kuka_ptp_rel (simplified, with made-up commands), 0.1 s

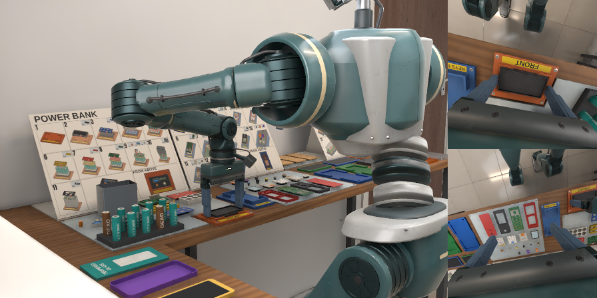R joints 90 44 -76 125 -82 102 -98, 347 -140 217, 0 0 -100, 0 100 0, 110. L joints 81 39 -106 119 73 -75 83, 354 123 21, 0 0 -100, 0 100 0, 97. Torso joints 346. Base. Camera -625 949 402, 75 -64 -17, -65 -76 -2

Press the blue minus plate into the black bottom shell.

L: PTP_REL {A1 0.91, A2 0.67, A3 0.75, A4 0.19, A5 1.29, A6 -0.71, A7 -0.90}
